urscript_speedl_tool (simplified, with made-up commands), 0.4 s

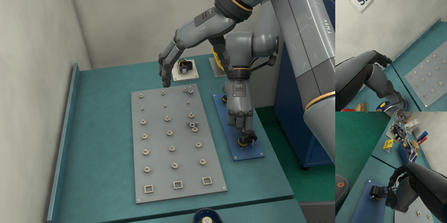R 150 675 675, 0 100 -1, -13 -1 -99, 4, tips 17 30 108, 25 56 109, 6 45 65, -13 42 58. L 26 385 550, 0 100 0, 100 0 -1, 96, tips 17 13 122, 29 -106 123, 6 -107 125, -18 -107 121. Camera 753, -6 66 75, 100 8 0

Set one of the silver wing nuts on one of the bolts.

right: speedl(in_tool([0.000, 0.001, 0.011, 0.00, 0.00, 0.00]), a=5)
right: rq_move(255)
right: set_thumb([0.000, 0.000, 0.000])
right: set_index([0.000, 0.000, 0.000])
right: set_middle([0.000, 0.000, 0.000])
right: set_ring([0.000, 0.000, 0.000])
left: speedl(in_tool([0.000, 0.000, 0.000, 0.00, 0.00, 0.00]), a=5)
left: rq_move(0)
left: set_thumb([0.000, 0.000, 0.000])
left: set_index([0.000, 0.000, 0.000])
left: set_middle([0.000, 0.000, 0.000])
left: set_ring([0.000, 0.000, 0.000])
